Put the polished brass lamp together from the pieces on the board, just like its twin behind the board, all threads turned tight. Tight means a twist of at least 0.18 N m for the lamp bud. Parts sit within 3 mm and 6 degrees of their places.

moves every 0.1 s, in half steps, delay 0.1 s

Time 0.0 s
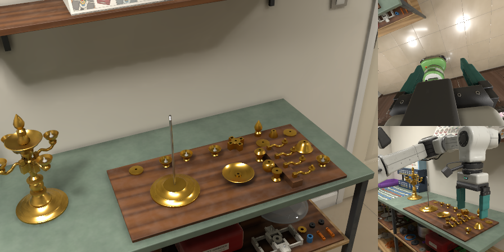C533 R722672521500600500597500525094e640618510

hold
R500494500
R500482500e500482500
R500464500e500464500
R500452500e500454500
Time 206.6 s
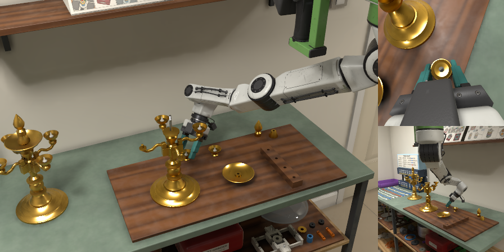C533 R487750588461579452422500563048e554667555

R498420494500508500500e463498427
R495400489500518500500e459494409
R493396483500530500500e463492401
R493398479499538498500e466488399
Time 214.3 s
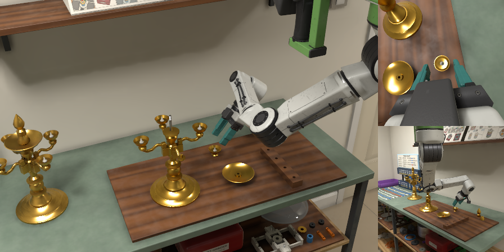C533 R519739597442579478464500593060e554681527

R500498500
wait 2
R487514495
R475532491
R474546489
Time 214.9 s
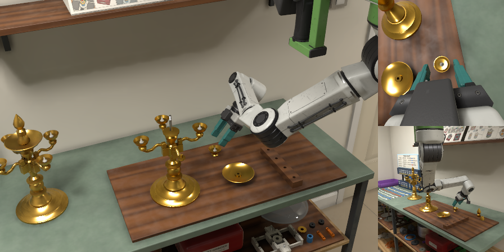C533 R516742596442579478464500593060e555682526

R482550493
R490540496
R497526499
R500512500
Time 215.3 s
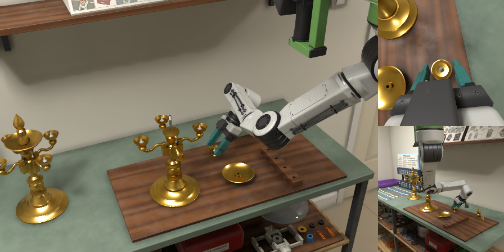C533 R514751595442579478464500593060e557684527

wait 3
R500498500500500500460
R500500500500500500460
R500500500500500500460
hold
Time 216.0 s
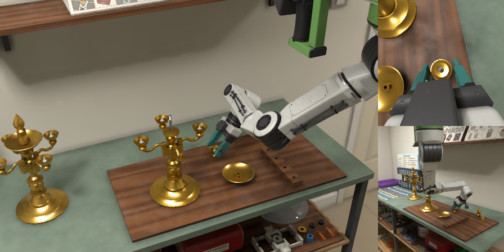C533 R514752595442579478464500593057e557685527

R500498500500500500460
R500498500500500500490
R500492500500500500490
R500478500500500500490e490490496
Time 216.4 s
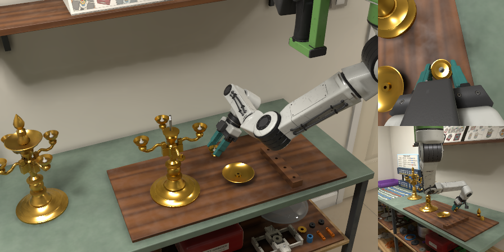C533 R514751595442579478464500593047e557684527

R500464489500502500500e485486480
R501454467500504500500e483488455
R501450441500508500500e485490424
R500446418500512500500e489488396
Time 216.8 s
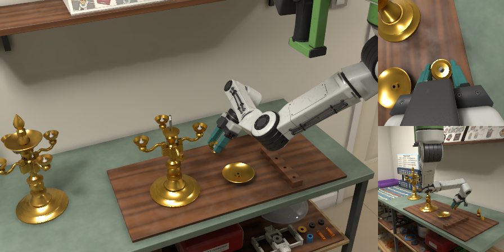C533 R514744591442579480466500594047e554682518

R500444402500516500500e493482379
R501444393497518499500e499474373
R499442394497520499500e505464372
R498440397499522498500e511452372
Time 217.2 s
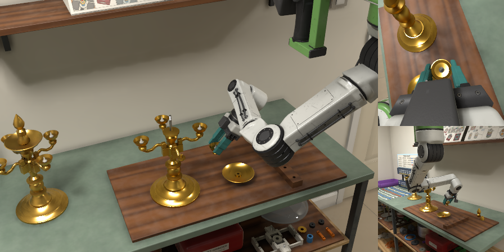C533 R514732570440579487479500598047e553677491

R495438400500526500500e517442369
R491434402500530500500e526432370
R485432407500534500500e534420373
R475428411499536498500
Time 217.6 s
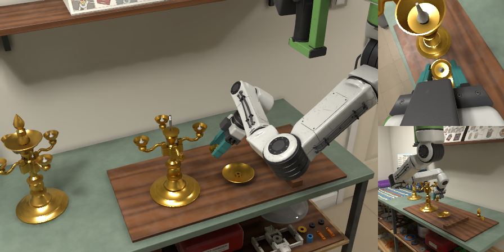C533 R512718549438579500499500600047e559662463

R461426419499536498500
R448426427500534500500
R434428435500530500500
R422430444500526500500e518414460
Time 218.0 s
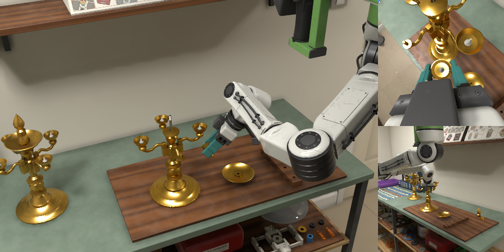C533 R504703533441579514524500597047e567643445

R422438453501520502500e510432476
R430448462501516502500e505454487
R450464473501512502500e503470492
R470482485500508500500
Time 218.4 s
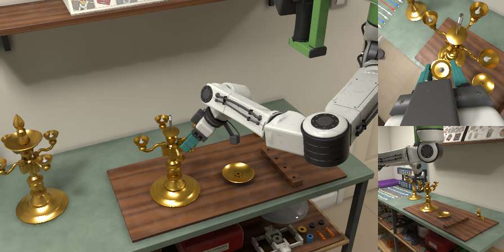C533 R488691523443579523537500593047e568632442

R486494493500504500500
hold
hold
hold
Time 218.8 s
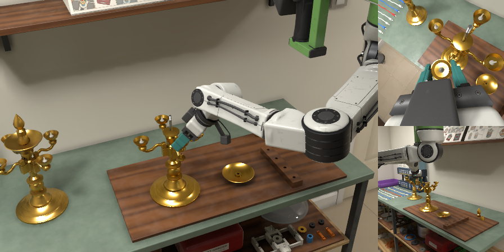C533 R486690522444579524540500592047e568631442

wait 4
R500502500
R498506501
R498510501
R498512501
R497512499
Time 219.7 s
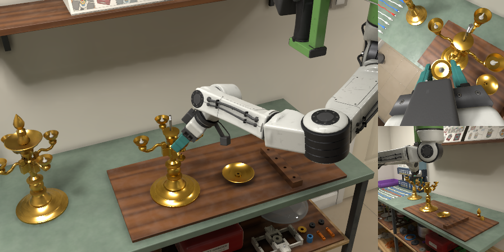C533 R485691522444579524540500592047e567633442

R497510499
R500510500
R500510500
R500510500
